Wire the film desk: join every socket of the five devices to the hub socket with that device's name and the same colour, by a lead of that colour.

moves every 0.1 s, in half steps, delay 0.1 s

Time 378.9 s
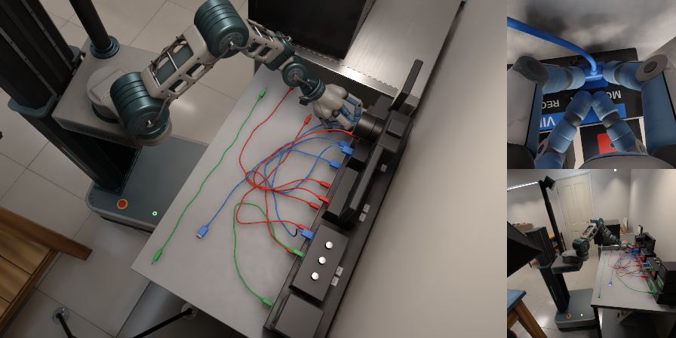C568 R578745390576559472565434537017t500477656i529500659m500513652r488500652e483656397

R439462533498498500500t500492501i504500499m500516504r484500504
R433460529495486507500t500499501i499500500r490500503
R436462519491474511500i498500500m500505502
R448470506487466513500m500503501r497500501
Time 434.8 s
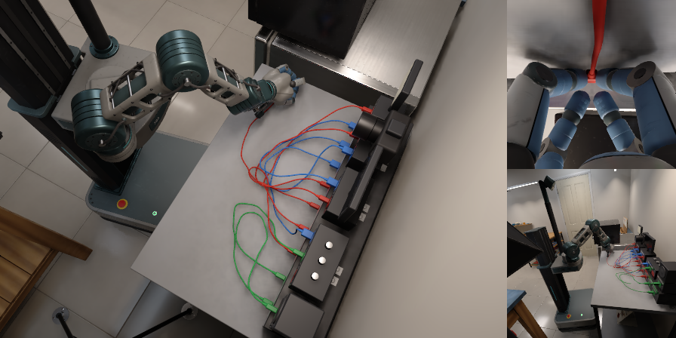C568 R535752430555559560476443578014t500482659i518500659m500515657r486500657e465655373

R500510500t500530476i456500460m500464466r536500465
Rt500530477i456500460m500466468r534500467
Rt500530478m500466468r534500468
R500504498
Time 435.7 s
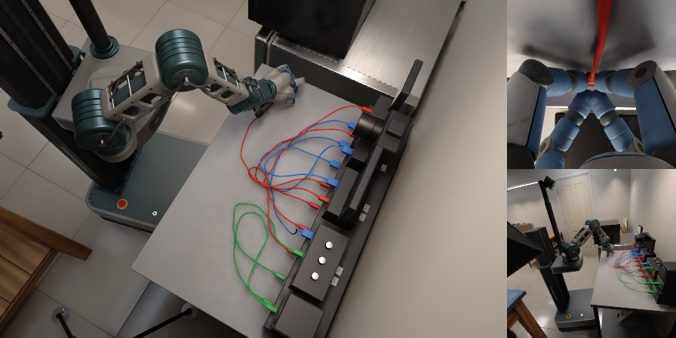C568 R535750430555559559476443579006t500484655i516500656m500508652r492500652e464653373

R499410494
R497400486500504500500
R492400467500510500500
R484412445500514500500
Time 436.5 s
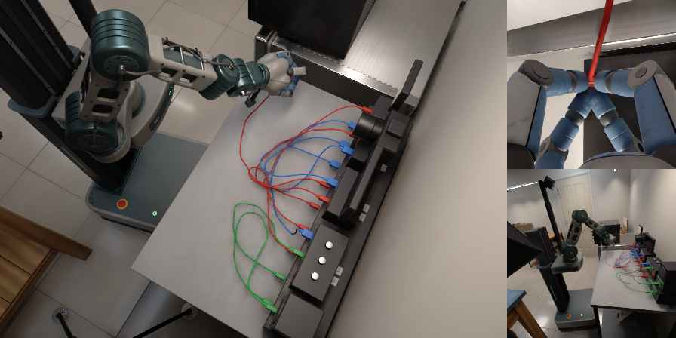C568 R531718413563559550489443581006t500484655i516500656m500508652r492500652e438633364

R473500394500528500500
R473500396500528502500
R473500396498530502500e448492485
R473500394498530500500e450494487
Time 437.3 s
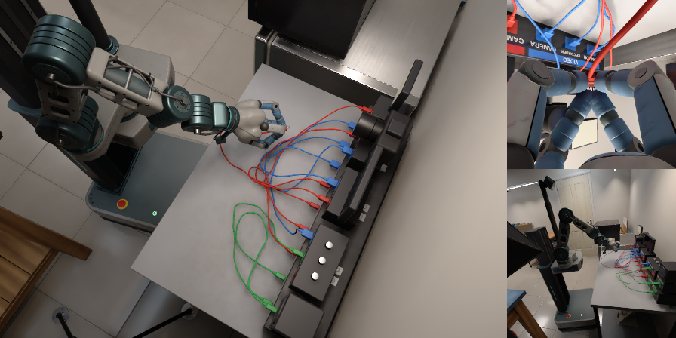C568 R519717368578560520524443579006t500483655i516500656m500508652r492500652e417629356

R473500396500530500500
R473500394500530500500
R475498396500528500500
R475498396500528502500
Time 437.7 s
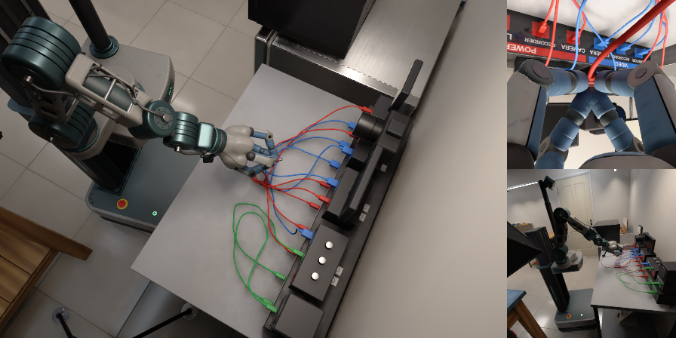C568 R513717342580560500543443571006t500483655i516500656m500508652r492500652e410628353

R473500394500530502500
R473500394498530500500
R475498396498528500500
R477498396500528502500
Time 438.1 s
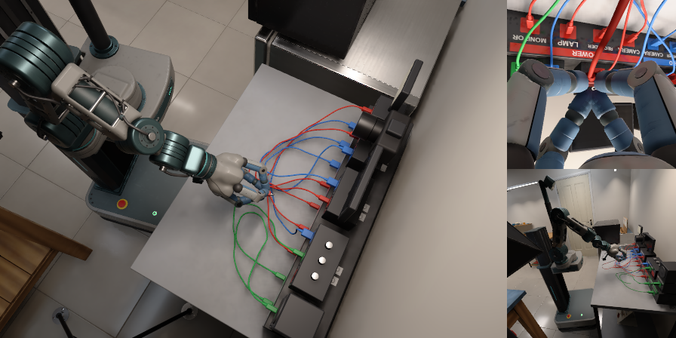C568 R508717322578561486555444562006t500483655i516500656m500508652r492500652e408628351

R483502397500528502500
R495504398500526500500i456499459e513518474
R510506404500522500500e525522469
R523508415500516500500
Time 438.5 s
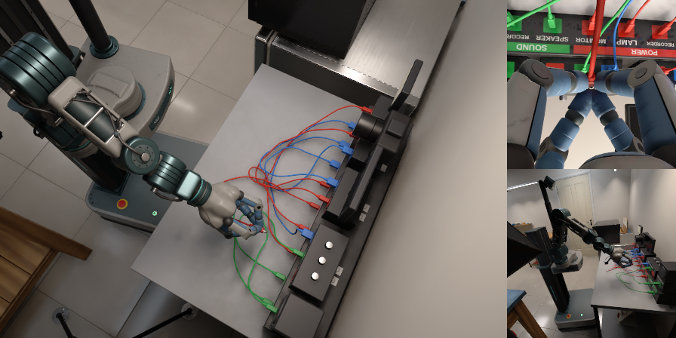C568 R504717299573562471567444549006t500483655i516500656m500508652r492500652e409630346

R541512431498510500500
R547514447
R539508468
R527504485
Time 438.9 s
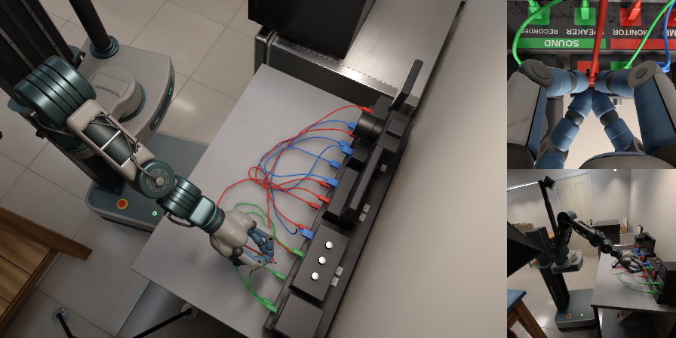C568 R511719284570562465571444544006t500483655i516500656m500508652r492500652e418635339

R514502497
hold
R500500500
hold
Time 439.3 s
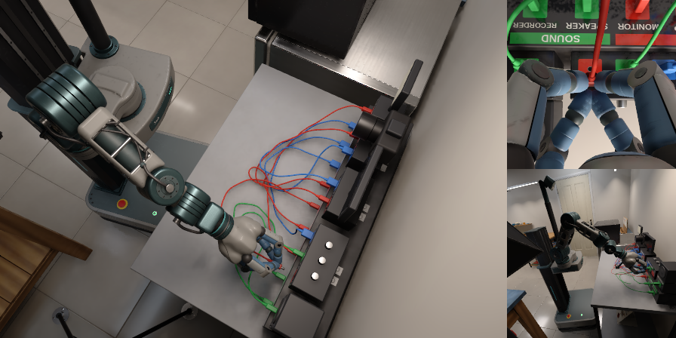C568 R515720282571562465570444544006t500483655i516500656m500508652r492500652e421636337

Ri456499458r534500467
R502502500i456499458
R506508497i456499458
R510514495i456499458
R513522495i456499458
R513522495i456499458
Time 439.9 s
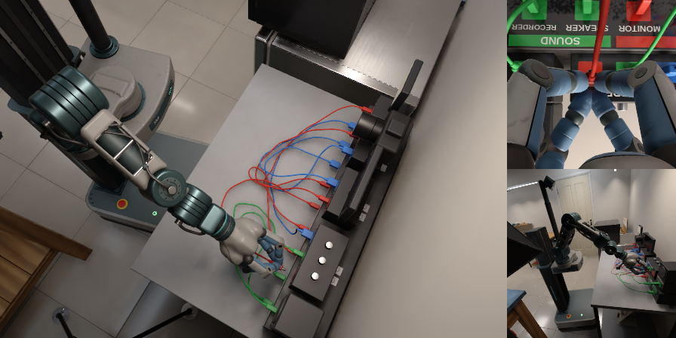C568 R516722281571562465570444544006t500483655i516500656m500508652r492500652e423637336

R513520495i456499458
R513512495i456499458
R512506495i456498458
R512502495i456498458
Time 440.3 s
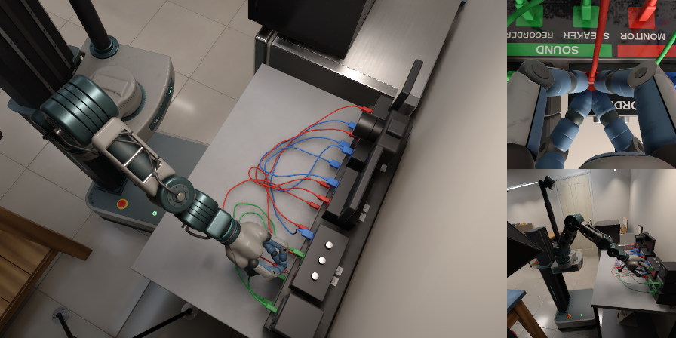C568 R519726280571562465570444544006t500483655i516500656m500508652r492500652e427640334

R510500495i456498458
R510500495i456498458
R510500495i456498458
R511500493i456498458
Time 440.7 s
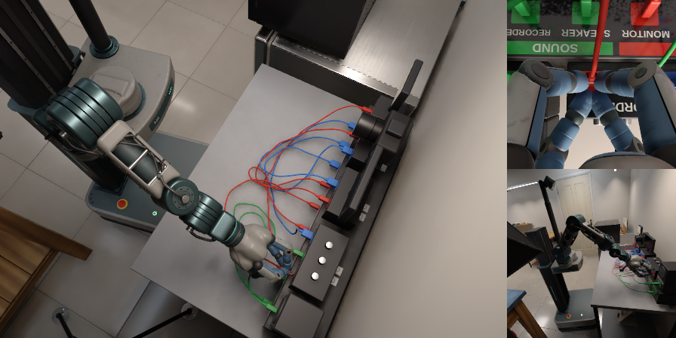C568 R521726279571562465570444544006t500483655i516500656m500508652r492500652e429641333

R515500490i456498458
R519498490i456498458
R523498488498500496500t499528481i456498459
R527500485t499528481i456498459
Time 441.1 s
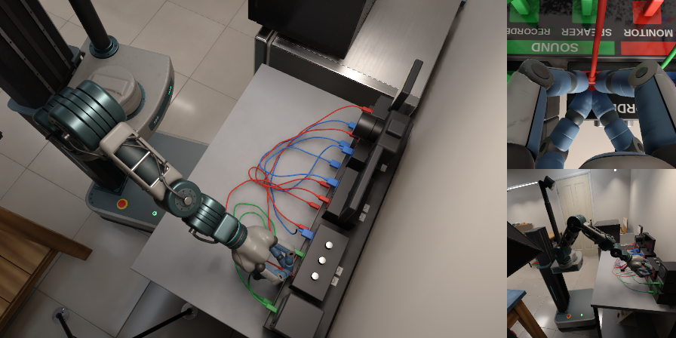C568 R522726278570562465571445544006t500484655i516500655m500508652r492500652e430641332

R529500485t500530478i457500461
R525500487
hold
hold
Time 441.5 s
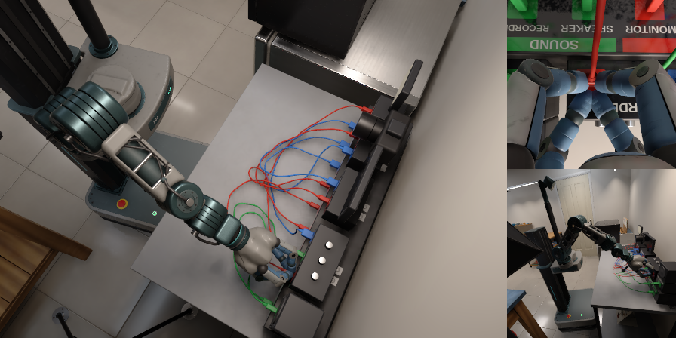C568 R523726277570562465571445544006t500484654i516500655m500508652r492500652e431642331

R512500495t500523485i465500474m500473477r527500477
R500500500t500508496i487500493m500490493r510500493
R498500502498500496500t500499500i501500500m500501500r499500500
R496502504t500497500i503500500m500503500r497500500
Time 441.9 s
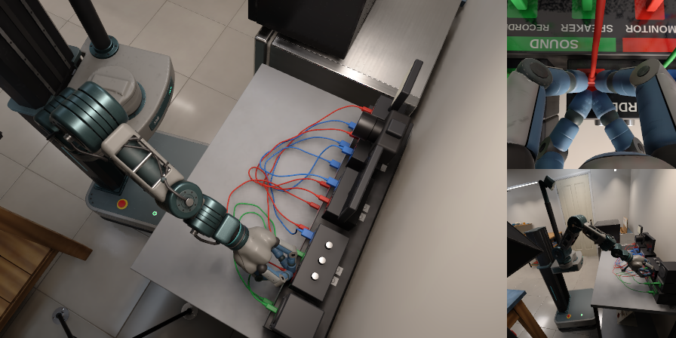C568 R523726277571561465570444544009t500482655i517500655m500510652r491500652e430641332

R489500509t500496500i504500500m500504500r496500500
R477496514t500482501i519500501m500520503r479500503
R460486522t500471501i529500501m500528504r471500504
R443482530t500479501i521500501m500525503r474500503
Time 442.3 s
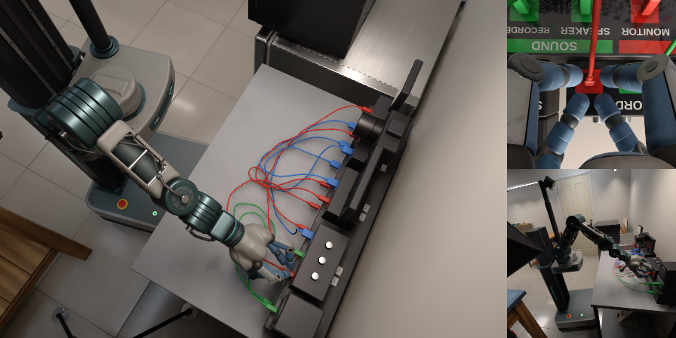C568 R520725280571560465570444545035t500469656i529500656m500522655r478500655e428640333

R427474536502500502500t500492501i510500501m500516502r484500502
R420464541502500504500t500501501m500508501r492500501
R418454543503502506500
R422448542505502508500
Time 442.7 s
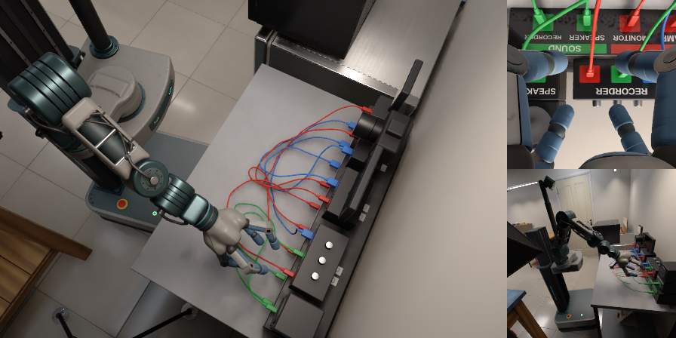C568 R504719287570562465571444544069t500455657i545500657m500543657r457500657e415633340

R426442540505502512500
R430440538505500512500m500501500
R439448531505500510500
R452458525505502510500
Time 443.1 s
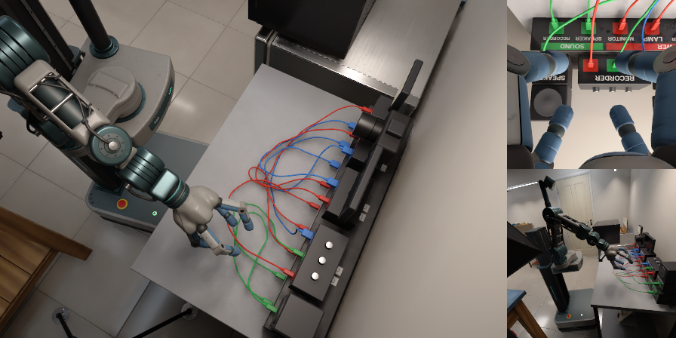C568 R489707296566567466575448541070t500456657i545500657m500544657r456500657e398626352

R467470516505502508500
R479482510
R490492503
hold
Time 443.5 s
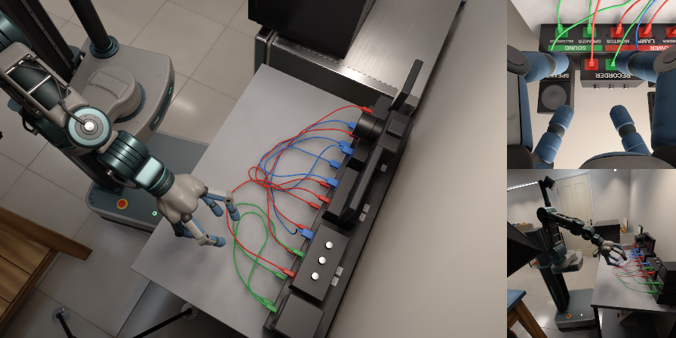C568 R482702299563570467577450539070t500456657i545500657m500544657r456500657e389624359

hold
hold
hold
hold
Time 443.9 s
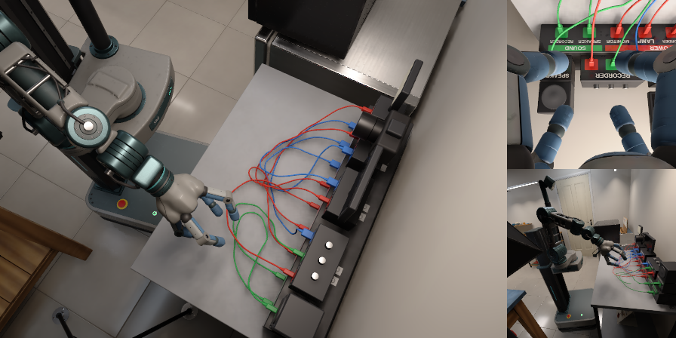C568 R482701299563570467577450539070t500456657i545500657m500544657r456500657e389624359

hold
hold
hold
hold
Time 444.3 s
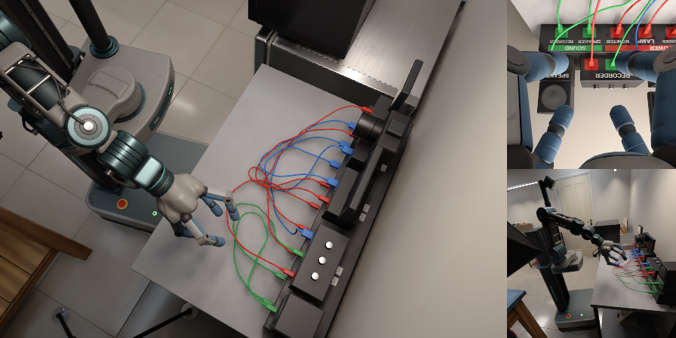C568 R482701299563570467577450539070t500456657i545500657m500544657r456500657e389624359

done
